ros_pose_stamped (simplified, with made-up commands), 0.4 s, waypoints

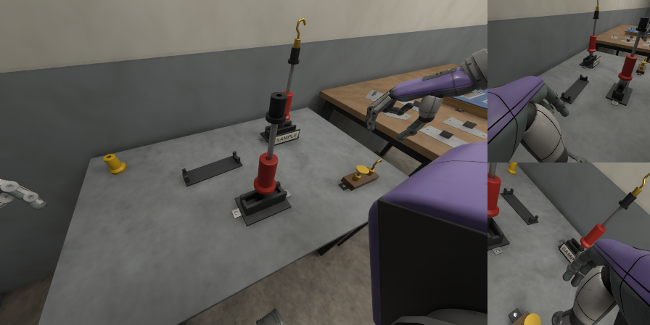R 312 -494 202, 0 1 -100, 95 32 0, 46, tips 15 17 124, 24 77 125, 6 77 125, -10 40 66. L 429 213 199, -39 -42 -82, -70 71 -3, 44, tips 15 -6 124, 15 -87 125, 6 -44 74, -10 -40 66. Base. Camera 189 -38 425, 61 -33 -72, -48 -88 0
right_pose: {position: {x: 0.3116, y: -0.4937, z: 0.2017}, orientation: {x: -0.582, y: -0.813, z: -0.004, w: 0.003}}
right_gripper: {position: 0.0457}
right_thumb: {thumb_x: 0.0152, thumb_y: 0.0166, thumb_z: 0.1243}
right_index: {index_x: 0.0237, index_y: 0.0774, index_z: 0.1251}
right_middle: {middle_x: 0.0065, middle_y: 0.0772, middle_z: 0.1253}
right_ring: {ring_x: -0.0098, ring_y: 0.0403, ring_z: 0.0660}
left_pose: {position: {x: 0.4294, y: 0.2132, z: 0.1993}, orientation: {x: 0.358, y: -0.884, z: 0.128, w: 0.273}}
left_gripper: {position: 0.0442}
left_thumb: {thumb_x: 0.0153, thumb_y: -0.0063, thumb_z: 0.1244}
left_index: {index_x: 0.0153, index_y: -0.0874, index_z: 0.1255}
left_middle: {middle_x: 0.0061, middle_y: -0.0436, middle_z: 0.0741}
left_ring: {ring_x: -0.0100, ring_y: -0.0401, ring_z: 0.0656}
base: {forward: 0.0000, left: 0.0000, turn_left: 0.000}

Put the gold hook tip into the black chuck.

right_pose: {position: {x: 0.2984, y: -0.5549, z: 0.1438}, orientation: {x: -0.577, y: -0.817, z: 0.000, w: 0.001}}
right_gripper: {position: 0.0456}
right_thumb: {thumb_x: 0.0153, thumb_y: 0.0165, thumb_z: 0.1243}
right_ring: {ring_x: -0.0098, ring_y: 0.0406, ring_z: 0.0654}
left_pose: {position: {x: 0.4291, y: 0.2954, z: 0.1997}, orientation: {x: 0.359, y: -0.885, z: 0.125, w: 0.270}}
left_gripper: {position: 0.0443}
left_thumb: {thumb_x: 0.0153, thumb_y: -0.0061, thumb_z: 0.1242}
left_index: {index_x: 0.0150, index_y: -0.0880, index_z: 0.1255}
left_middle: {middle_x: 0.0061, middle_y: -0.0439, middle_z: 0.0743}
left_ring: {ring_x: -0.0101, ring_y: -0.0408, ring_z: 0.0651}
base: {forward: -0.0001, left: 0.0000, turn_left: 0.000}
